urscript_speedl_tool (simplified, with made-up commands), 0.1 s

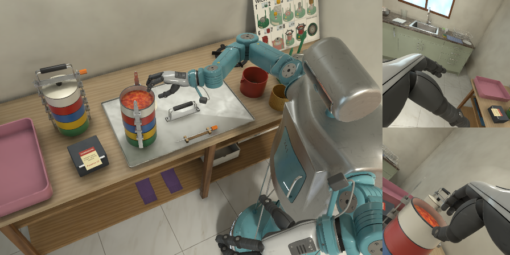R -98 875 887, -68 73 1, -73 -68 1, 38, tips 15 20 124, 21 73 125, 4 73 125. L 123 591 264, -54 54 65, 72 -10 68, 96, tips 15 12 123, 21 -106 124, 4 -106 125. Base. Camera 1137, 3 77 64, 100 -4 0

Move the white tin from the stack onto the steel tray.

right: speedl(in_tool([-0.008, -0.062, 0.052, -0.01, 0.06, -0.06]), a=5)
right: rq_move(163)
right: set_thumb([0.000, 0.000, 0.000])
right: set_index([0.000, 0.010, 0.000])
right: set_middle([0.010, 0.020, 0.000])
left: speedl(in_tool([0.000, 0.000, 0.000, 0.00, 0.00, 0.00]), a=5)
left: rq_move(0)
left: set_thumb([0.000, 0.000, 0.000])
left: set_index([0.000, 0.000, 0.000])
left: set_middle([0.000, 0.000, 0.000])
set_base([0.000, 0.000, 0.00])
